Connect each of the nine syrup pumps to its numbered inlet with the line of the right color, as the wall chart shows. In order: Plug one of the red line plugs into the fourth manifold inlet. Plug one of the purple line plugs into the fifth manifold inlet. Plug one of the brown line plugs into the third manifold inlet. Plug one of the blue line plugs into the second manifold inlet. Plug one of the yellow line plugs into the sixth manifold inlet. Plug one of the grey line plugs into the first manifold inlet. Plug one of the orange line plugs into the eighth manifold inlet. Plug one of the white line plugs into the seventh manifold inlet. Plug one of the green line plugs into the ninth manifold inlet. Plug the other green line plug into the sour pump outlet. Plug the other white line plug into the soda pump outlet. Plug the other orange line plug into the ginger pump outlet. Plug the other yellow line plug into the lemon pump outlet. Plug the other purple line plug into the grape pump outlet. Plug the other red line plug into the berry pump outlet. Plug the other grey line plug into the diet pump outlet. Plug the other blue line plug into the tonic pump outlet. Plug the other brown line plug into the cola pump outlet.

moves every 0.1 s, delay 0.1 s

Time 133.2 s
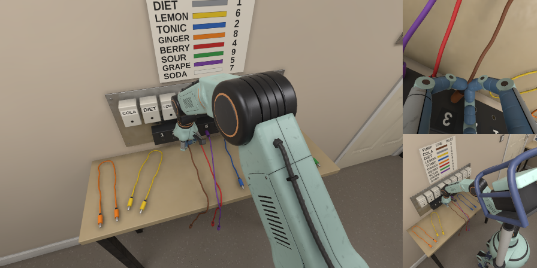C543 R483653392494597522405501470000t500487632i505501633m495502633e519546312

R499500504511501503500
R499500505511500503500
R499499505511500503500
R498499506510500503500
R497499507507500502500
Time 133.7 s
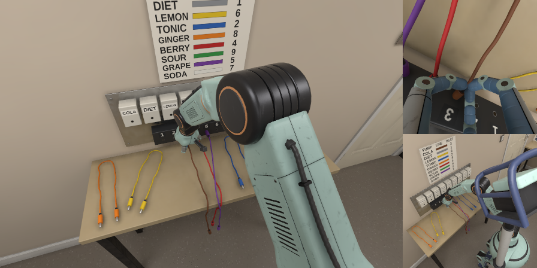C543 R483653393489591540404502471000t500487632i505501633m496502633e520541308

R497499508
R497500508t500519485
R497499507500499501500
hold
hold
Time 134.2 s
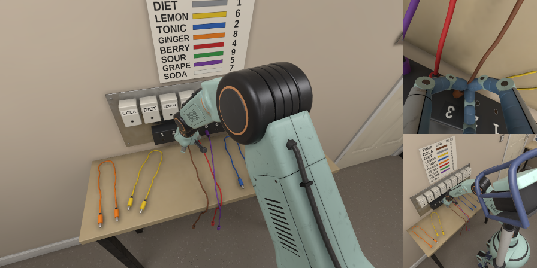C543 R482653394488590542404501471000t500487632i505501633m496502633e520541308

hold
hold
hold
hold
hold
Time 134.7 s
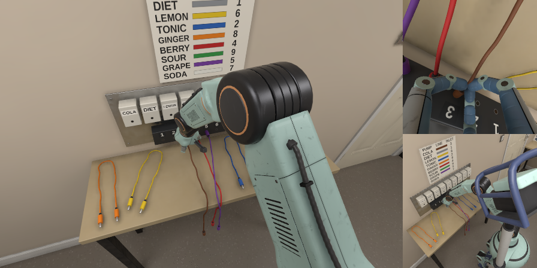C543 R482653394488590542404501471000t500487632i505501633m496502633e520541308

hold
hold
hold
hold
hold
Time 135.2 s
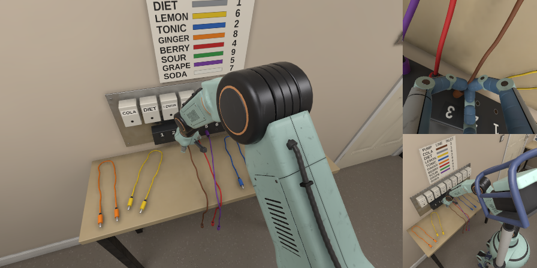C543 R482653394488590542404501471000t500487632i505501633m496502633e520541308

hold
R499500503m525486472
R500500499t500513490i482491481m517490481
R500500498t500500498i500501494m500500494
R500499498t500491502i513509499m486508499
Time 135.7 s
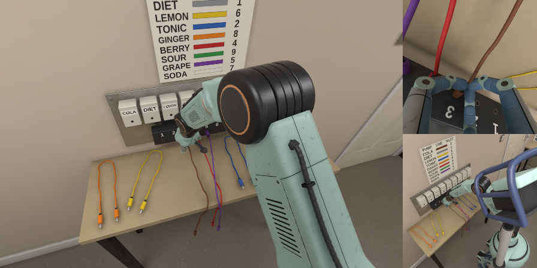C543 R483653393488590543404501470000t500487632i505502632m495503632e521540307

R501495495t500489502i516511500m484509500
R503490491500501500500t500491501i517510502
R506485488498506502500t500497499i508504501m494504501
R509484486496512504500t500500499i502501501m498501501
R513484484494520507500
